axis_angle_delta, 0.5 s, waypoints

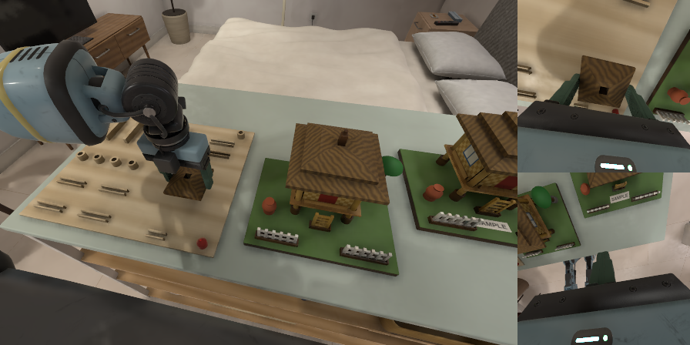R 418 -348 281, -1 0 -100, -1 -100 0, 0. L 455 221 74, 2 0 -100, -1 -100 0, 81. Base. Head 11 51. Camera 197 15 459, 61 13 -78, 20 -98 0

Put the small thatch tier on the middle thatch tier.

right gripper: 0.0
left position: 0.7 -3.8 5.8; rotation: 0.89 0.39 0.23 0.1; gripper: 7.1
base: 0.0 0.0 0.0
